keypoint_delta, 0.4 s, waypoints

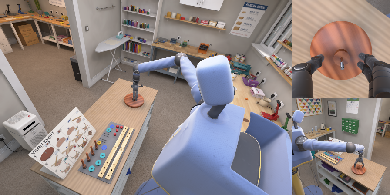R -5 1014 1190, 0 100 -2, 12 -2 -99, 104, tips 0 -64 181, 15 62 182, -15 63 182. Base. Camera 1093, 8 65 76, 99 -13 0

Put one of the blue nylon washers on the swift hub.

R500500500494501548506499452t500471496i500527497m500527497
